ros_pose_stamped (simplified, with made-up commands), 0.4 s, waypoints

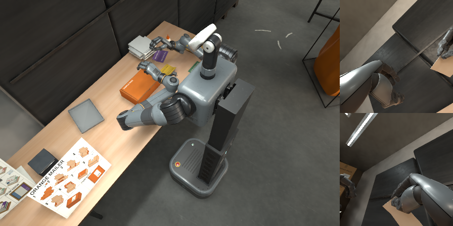R 563 -179 1166, 32 94 -13, 43 -2 90, 0, tips 17 41 123, 24 53 125, 6 52 124, -13 50 120. L 490 -6 1172, 86 9 -50, -50 -4 -87, 31, tips 17 -23 124, 26 -71 125, 6 -70 125, -15 -71 121. Base. Camera -260 629 2237, 34 -39 -86, -79 -61 -4
right_pose: {position: {x: 0.5627, y: -0.1788, z: 1.1656}, orientation: {x: -0.280, y: -0.699, z: -0.657, w: 0.032}}
right_gripper: {position: 0.0000}
right_thumb: {thumb_x: 0.0171, thumb_y: 0.0414, thumb_z: 0.1228}
right_index: {index_x: 0.0240, index_y: 0.0529, index_z: 0.1246}
right_middle: {middle_x: 0.0056, middle_y: 0.0518, middle_z: 0.1240}
right_ring: {ring_x: -0.0129, ring_y: 0.0501, ring_z: 0.1204}
left_pose: {position: {x: 0.4899, y: -0.0059, z: 1.1723}, orientation: {x: -0.640, y: 0.583, z: -0.331, w: 0.374}}
left_gripper: {position: 0.0309}
left_thumb: {thumb_x: 0.0171, thumb_y: -0.0231, thumb_z: 0.1237}
left_index: {index_x: 0.0257, index_y: -0.0706, index_z: 0.1250}
left_middle: {middle_x: 0.0056, middle_y: -0.0704, middle_z: 0.1248}
left_ring: {ring_x: -0.0147, ring_y: -0.0707, ring_z: 0.1212}
base: {forward: 0.0000, left: 0.0000, turn_left: 0.000}

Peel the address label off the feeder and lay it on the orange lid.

right_pose: {position: {x: 0.5656, y: -0.1131, z: 1.1470}, orientation: {x: -0.202, y: -0.693, z: -0.676, w: 0.152}}
right_thumb: {thumb_x: 0.0212, thumb_y: 0.0658, thumb_z: 0.1117}
right_index: {index_x: 0.0220, index_y: 0.0344, index_z: 0.1158}
right_middle: {middle_x: 0.0056, middle_y: 0.0445, middle_z: 0.1202}
right_ring: {ring_x: -0.0131, ring_y: 0.0475, ring_z: 0.1192}
left_pose: {position: {x: 0.4899, y: -0.0059, z: 1.1722}, orientation: {x: -0.640, y: 0.583, z: -0.331, w: 0.374}}
left_thumb: {thumb_x: 0.0172, thumb_y: -0.0229, thumb_z: 0.1237}
left_index: {index_x: 0.0256, index_y: -0.0707, index_z: 0.1250}
left_middle: {middle_x: 0.0056, middle_y: -0.0712, middle_z: 0.1243}
left_ring: {ring_x: -0.0150, ring_y: -0.0706, ring_z: 0.1212}
